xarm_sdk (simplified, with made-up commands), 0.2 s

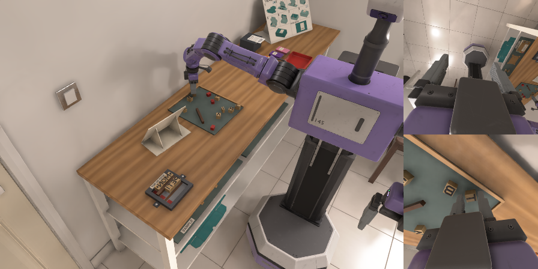R -59 -760 49, 0 0 -100, -74 -67 0, 31. L 573 192 469, 0 0 -100, 0 -100 0, 94. Base. Camera 1018 36 1033, -58 -40 -71, -57 82 0
right.set_servo_cartesian([-58.9, -760.2, 49.2, 179.8, 0.2, -48.0])
right.set_gripper_position(285)
left.set_servo_cartesian([573.4, 191.5, 469.2, -180.0, 0.0, 0.0])
left.set_gripper_position(850)
base.move(0.0, 0.0, 0.0)

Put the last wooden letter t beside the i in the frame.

right.set_servo_cartesian([-58.8, -760.4, 37.5, 179.8, 0.1, -47.9])
left.set_servo_cartesian([573.3, 191.3, 469.2, -180.0, 0.0, 0.0])
